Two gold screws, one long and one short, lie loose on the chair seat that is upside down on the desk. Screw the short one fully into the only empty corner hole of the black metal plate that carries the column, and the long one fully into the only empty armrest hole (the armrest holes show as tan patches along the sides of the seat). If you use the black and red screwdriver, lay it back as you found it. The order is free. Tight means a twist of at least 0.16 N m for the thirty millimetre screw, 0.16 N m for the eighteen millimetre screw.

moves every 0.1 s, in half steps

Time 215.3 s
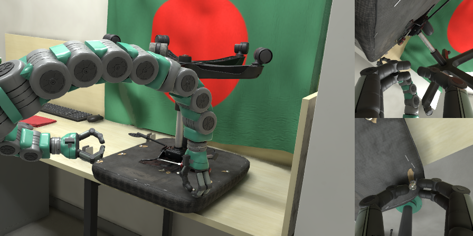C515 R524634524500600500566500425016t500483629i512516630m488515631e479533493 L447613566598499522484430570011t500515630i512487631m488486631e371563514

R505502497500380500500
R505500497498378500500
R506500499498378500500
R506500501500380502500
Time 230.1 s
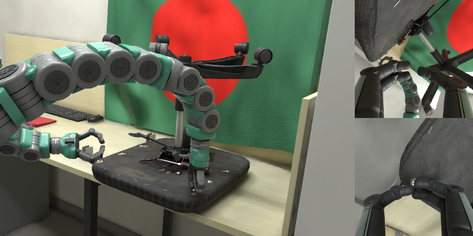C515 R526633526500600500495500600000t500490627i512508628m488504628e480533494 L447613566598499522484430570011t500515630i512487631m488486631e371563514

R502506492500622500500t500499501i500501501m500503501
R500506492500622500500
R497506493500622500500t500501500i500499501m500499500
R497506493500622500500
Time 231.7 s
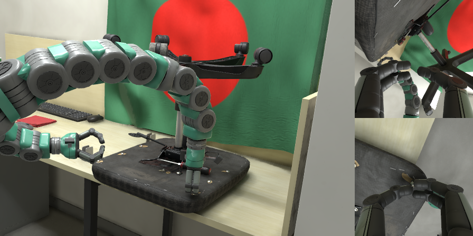C515 R524633526501600500487501401000t500490627i512507629m488504629e478533493 L447613566598499522484430570011t500515630i512487631m488486631e371563514

R500506500500538502500t500499500
R500506498500476500500i500501500m500501500
R499506494500420500500t500498500i500502500m500502500
R499506494498388500500t500497500i500503500m500503500
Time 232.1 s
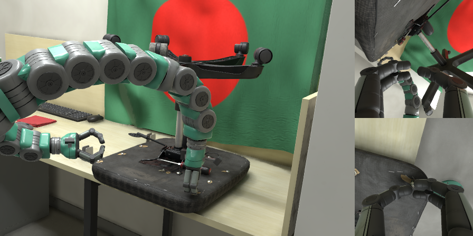C515 R524633526500600501474501404000t500489627i512508628m488505629e478533493 L447613566598499522484430570011t500515630i512487631m488486631e371563514

R502506492498378500500t500496500i500504500m500504500
R503506493500376500500t500496501i500504501
R503504494500376500500i500504501
R505500495500378500500i500501500
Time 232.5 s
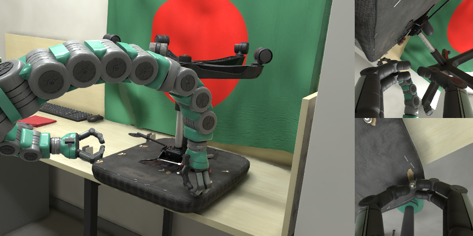C515 R524634524501600500564500423010t500484628i512513629m488509629e479532492 L447613566598499522484430570011t500515630i512487631m488486631e371563514

R505500497500378500500t500501500
R505502497500380500500t500501501i500500501m500504501
R506502499500378500500i500501501m500505501
R506500501498378500500t500500501i500501501
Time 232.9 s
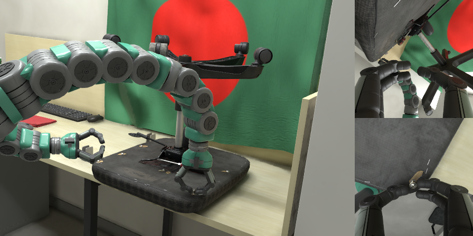C515 R525634524500600501600500498011t500485628i512513630m488512629e480533492 L447613566598499522484430570011t500515630i512487631m488486631e371563514

R506500503498378500500t500500501i500501501m500503501
R505498505500380500500
R506498503500380500500
R503498505500380500500
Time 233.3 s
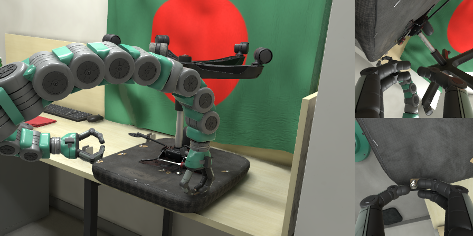C515 R526634524500600500567500574013t500485629i512514630m488514630e480533493 L447613566598499522484430570011t500515630i512487631m488486631e371563514

R503500507500378500500
R503500507500378500500
R501500506500376500500
R497498506500376500500
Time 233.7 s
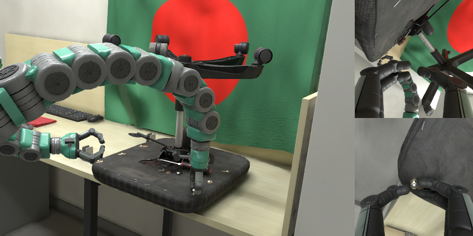C515 R526634526500600500487500599013t500485629i512514630m488514630e481534494 L447613566598499522484430570011t500515630i512487631m488486631e371563514

R497500506500374500500
R495500505500372500500
R495500503500372500500
R495498503500374500500
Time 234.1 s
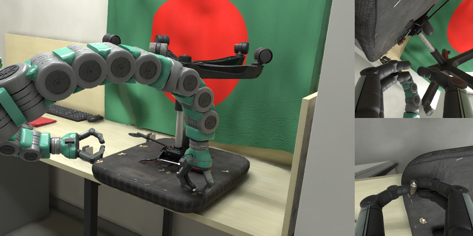C515 R525634527500600500414500552013t500485629i512514630m488514630e480533495 L447613566598499522484430570011t500515630i512487631m488486631e371563514

R494500501500376500500
R494500499500380500500
R496500499500416500500
R498500500500462500500
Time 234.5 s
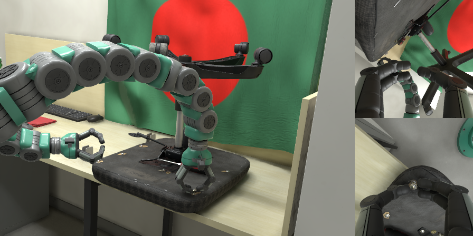C515 R525633527500600500403500477013t500485629i512514630m488514630e480532494 L447613566598499522484430570011t500515630i512487631m488486631e371563514

hold
hold
R498500502500502500500t500502500i500498500m500499500
R500500502500510500500t500505500i500495500m500495500
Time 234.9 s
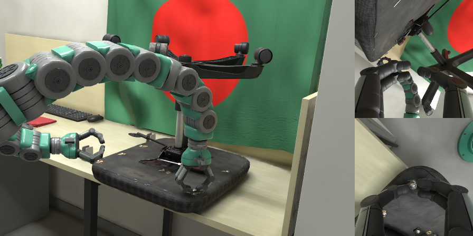C515 R524633527500600500403500474011t500485630i512513631m488514630e480532494 L447613566598499522484430570011t500515630i512487631m488486631e371563514

R502500502500552500500t500503500
R504502501500598502500t500499500i500495500m500495500
R506500499500622500500i500501500m500495500
R507500497500626500500m500495500
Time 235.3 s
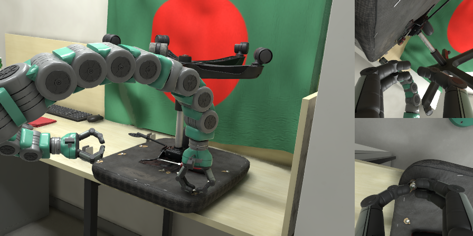C515 R525634527500600500408500540008t500485630i512511631m488508631e480533495 L447613566598499522484430570011t500515630i512487631m488486631e371563514

R507500497500626500500t500501499i500499499m500501500
R507500497500628500500t500505497i500494497m500498498
R505500497500628500500t500509495i500491496m500496496
R503500494500626500500t500511494i500489495m500493496
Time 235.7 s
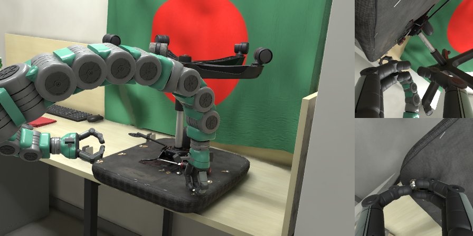C515 R526634526500600500474500596002t500488628i512510630m488504628e481534494 L447613566598499522484430570011t500515630i512487631m488486631e371563514

R501500494500624500500
R499502494500624500500t500507497i500489495
R499504494500622500500t500505499i500490495m500499500
R499506494500622500500t500502500i500493498m500501501
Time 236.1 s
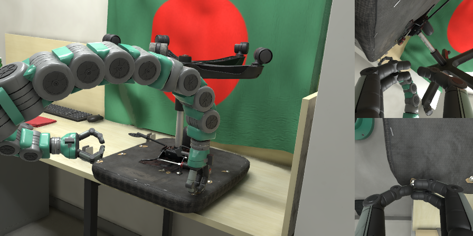C515 R526633525500600500547500588000t500490627i512508629m488501627e480533493 L447613566598499522484430570011t500515630i512487631m488486631e371563514

R497506495500622500500i500496499m500502501
R495508495500622500500
R495508495500622502500
R494508497500620502500t500501500i500499501m500503502
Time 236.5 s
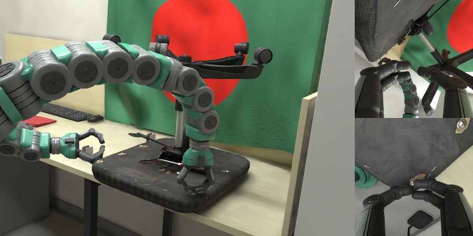C515 R525633524500600501599500511000t500490627i512507629m488503628e480533492 L447613566598499522484430570011t500515630i512487631m488486631e371563514

R494508499498620500500
R494508499498622500500
R494508501500622500500
R493508503500622500500
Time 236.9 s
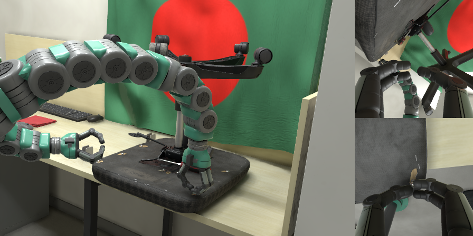C515 R524633525500600501574500432000t500490627i512507629m488505629e479532492 L447613566598499522484430570011t500515630i512487631m488486631e371563514

R495508503500622502500
R495508503500622502500
R497508506500622502500
R499508506498622500500
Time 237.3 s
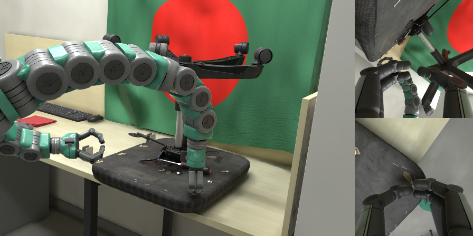C515 R524633526500600501497501400000t500490627i512507629m488505629e478533493 L447613566598499522484430570011t500515630i512487631m488486631e371563514

R499508506498606500500t500501500e500504508
R500508502500564500500t500499500
R498508498500508502500i500501500m500501500
R499508496500446502500t500498500m500502500 L500500500
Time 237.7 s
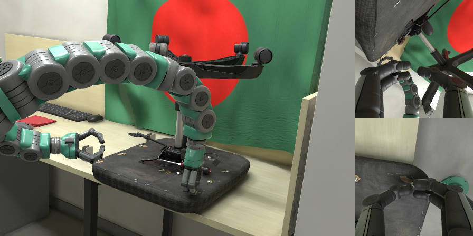C515 R523633526500600500466500406001t500489627i512507628m488506629e478533494 L447613566598499522484430570011t500515630i512487631m488486631e371563514

R499508496500402502500t500497500i500503500m500503500
R501506494500380500500t500497501i500503501m500503500
R501506494500376500500t500496501i500504501m500503500
R503504494500376500500i500503501
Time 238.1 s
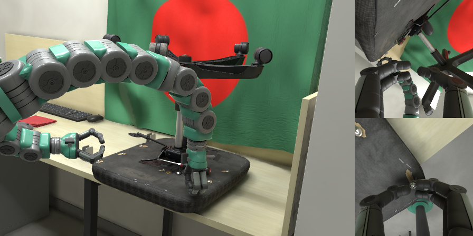C515 R524633525500600500536500407007t500486628i512511629m488509629e478532493 L447613566598499522484430570011t500515630i512487631m488486631e371563514

R503504494500378500500m500502500
R505502497500378500500t500501500
R505500497500378500500m500504500
R504500499500378502500t500501501i500501501m500504501
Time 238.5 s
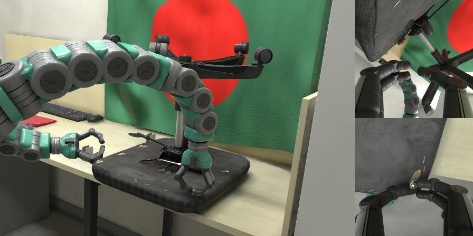C515 R525634524500600500597500476010t500485628i512513629m488512629e479533493 L447613566598499522484430570011t500515630i512487631m488486631e371563514

R506500499500378500500
R506500501500378500500i500501501
R506498503500378500500
R505500505500378500500
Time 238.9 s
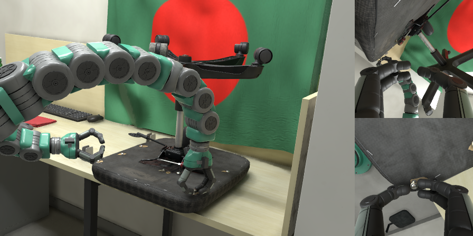C515 R526634524500600500581500558012t500485629i512514630m488514630e480533493 L447613566598499522484430570011t500515630i512487631m488486631e371563514

R505500505500380500500
R503498505500380500500
R503498507500378500500
R501500506500378500500
